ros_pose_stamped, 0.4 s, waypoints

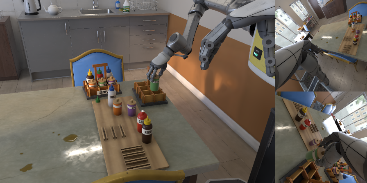R 486 -373 207, 16 -23 -96, 82 58 0, 42, tips 14 21 134, 26 80 135, 7 80 135, -11 46 60. L 453 399 589, 0 0 -100, -91 42 0, 104, tips 9 10 133, 25 -112 135, 7 -113 135, -11 -113 131. Base. Camera 694 828 763, -8 -88 -47, -100 8 1
right_pose: {position: {x: 0.4862, y: -0.3733, z: 0.2069}, orientation: {x: 0.455, y: 0.879, z: -0.065, w: 0.127}}
right_gripper: {position: 0.0425}
right_thumb: {thumb_x: 0.0138, thumb_y: 0.0214, thumb_z: 0.1340}
right_index: {index_x: 0.0257, index_y: 0.0797, index_z: 0.1353}
right_middle: {middle_x: 0.0066, middle_y: 0.0803, middle_z: 0.1353}
right_ring: {ring_x: -0.0107, ring_y: 0.0464, ring_z: 0.0600}
left_pose: {position: {x: 0.4533, y: 0.3991, z: 0.5895}, orientation: {x: 0.539, y: -0.843, z: 0.000, w: 0.001}}
left_gripper: {position: 0.1037}
left_thumb: {thumb_x: 0.0088, thumb_y: 0.0100, thumb_z: 0.1331}
left_index: {index_x: 0.0249, index_y: -0.1124, index_z: 0.1349}
left_middle: {middle_x: 0.0065, middle_y: -0.1126, middle_z: 0.1353}
left_ring: {ring_x: -0.0113, ring_y: -0.1132, ring_z: 0.1313}
base: {forward: 0.0000, left: 0.0000, turn_left: 0.000}

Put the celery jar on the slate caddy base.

right_pose: {position: {x: 0.4424, y: -0.4125, z: 0.1937}, orientation: {x: 0.242, y: 0.960, z: -0.035, w: 0.135}}
right_gripper: {position: 0.0278}
right_thumb: {thumb_x: 0.0138, thumb_y: 0.0444, thumb_z: 0.1290}
right_index: {index_x: 0.0246, index_y: 0.0689, index_z: 0.1332}
right_middle: {middle_x: 0.0060, middle_y: 0.0687, middle_z: 0.1321}
right_ring: {ring_x: -0.0107, ring_y: 0.0455, ring_z: 0.0607}
left_pose: {position: {x: 0.4534, y: 0.3992, z: 0.5895}, orientation: {x: 0.539, y: -0.842, z: 0.001, w: 0.001}}
base: {forward: 0.0000, left: -0.0001, turn_left: 0.000}
